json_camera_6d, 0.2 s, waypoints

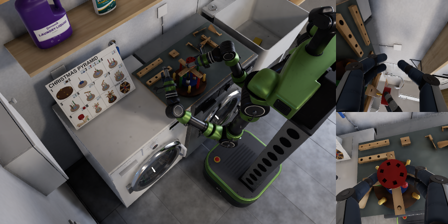R 132 -274 1494, -46 -5 88, 78 -50 38, 49, tips 0 -33 145, 12 33 146, -12 33 146. L -19 -215 1448, -23 -74 64, -2 -65 -76, 21, tips 0 20 145, 12 -18 147, -12 -18 146. Base. Camera 2198, 1 -51 -86
{"right": {"position": [0.132, -0.274, 1.494], "rotation": [-0.424, -0.864, -0.271, 0.778, -0.501, 0.379], "gripper": 0.049, "thumb": [0.000, -0.033, 0.145], "index": [0.012, 0.033, 0.146], "middle": [-0.012, 0.033, 0.146]}, "left": {"position": [-0.019, -0.215, 1.448], "rotation": [-0.974, 0.185, -0.131, -0.022, -0.649, -0.760], "gripper": 0.021, "thumb": [0.000, 0.020, 0.145], "index": [0.012, -0.018, 0.147], "middle": [-0.012, -0.018, 0.146]}, "base": [0.000, 0.000, 0.000]}

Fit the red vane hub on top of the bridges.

{"right": {"position": [0.131, -0.271, 1.500], "rotation": [-0.425, -0.861, -0.280, 0.774, -0.505, 0.380], "gripper": 0.035, "thumb": [0.000, -0.021, 0.142], "index": [0.012, 0.022, 0.144], "middle": [-0.012, 0.023, 0.144]}, "left": {"position": [-0.019, -0.215, 1.449], "rotation": [-0.974, 0.185, -0.131, -0.022, -0.650, -0.760], "gripper": 0.020, "thumb": [0.000, 0.020, 0.145], "index": [0.012, -0.019, 0.147], "middle": [-0.012, -0.018, 0.146]}, "base": [0.000, 0.000, -0.001]}
